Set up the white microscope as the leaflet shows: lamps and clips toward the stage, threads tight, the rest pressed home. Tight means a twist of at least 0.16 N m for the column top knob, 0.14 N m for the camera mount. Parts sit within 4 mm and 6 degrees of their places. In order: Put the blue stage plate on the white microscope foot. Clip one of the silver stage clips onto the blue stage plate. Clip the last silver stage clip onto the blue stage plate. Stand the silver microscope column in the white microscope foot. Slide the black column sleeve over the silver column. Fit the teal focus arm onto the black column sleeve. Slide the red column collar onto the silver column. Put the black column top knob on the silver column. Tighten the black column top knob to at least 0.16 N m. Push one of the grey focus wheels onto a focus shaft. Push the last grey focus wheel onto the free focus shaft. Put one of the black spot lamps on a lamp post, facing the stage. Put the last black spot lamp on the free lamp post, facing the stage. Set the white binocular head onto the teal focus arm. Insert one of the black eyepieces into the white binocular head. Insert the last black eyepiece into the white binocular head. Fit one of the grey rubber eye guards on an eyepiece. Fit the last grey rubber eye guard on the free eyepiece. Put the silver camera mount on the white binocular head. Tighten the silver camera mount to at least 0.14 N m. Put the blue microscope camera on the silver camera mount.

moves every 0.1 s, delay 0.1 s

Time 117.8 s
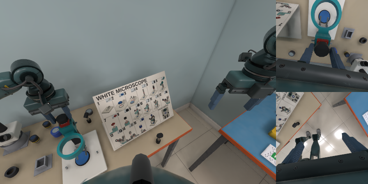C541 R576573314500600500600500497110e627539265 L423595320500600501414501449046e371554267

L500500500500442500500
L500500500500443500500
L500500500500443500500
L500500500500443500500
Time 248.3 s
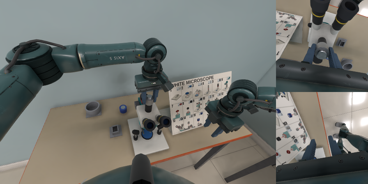C541 R576610314500600500524500403036e628537263 L511586335501600501403501474036e438532315

L500500500500556500500
L500500500500556500500
L500500500500556500500
L500500500500553500514
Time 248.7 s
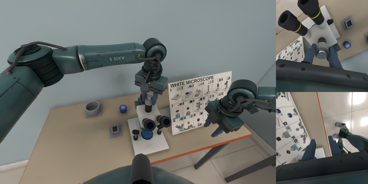C541 R576610314500600500524500403036e628537263 L511586335501600501415500553036e438533315

L500500500500533500507
L500500500500508500500e501497500
L500500500500477500500
L500500500500454500500
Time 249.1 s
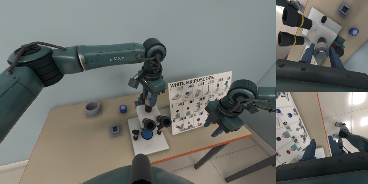C541 R576610314500600500524500403036e628537263 L511586335501600501446500584043e438533315

L500500500500443500500
L500500500500440499500
L500500500500440499500
L500500500499440499500
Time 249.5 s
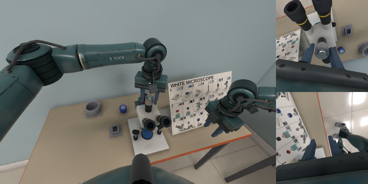C541 R576610314500600500524500403036e628537263 L511586335501600501404500528043e438532315

L500500500499440500500
L500500500500440500500e500493499
L500500500500440500500
L500500500500440499500
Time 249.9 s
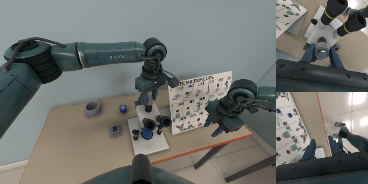C541 R576610314500600500524500403036e628537263 L511586335501600501424501435043e438530315

L500500500500440499500
L500500500500440500500
L500500500500441500500
L500500500500441499500
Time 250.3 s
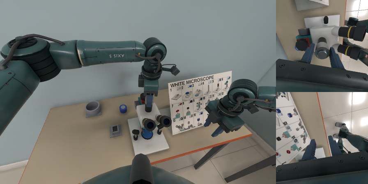C541 R576610314500600500524500403036e628537263 L511586335500600501503501400043e438529315

L500500500500440499500
L500500500500440500500
L500500500500440500500
L500500500500440500500
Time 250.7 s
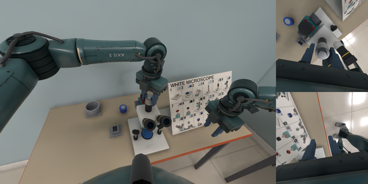C541 R576610314500600500524500403036e628537263 L511586335501600501579500438043e438527315

L500500500500440499500e501491499
L501500500500440499500
L500499500500440500500
L500500500499440500500
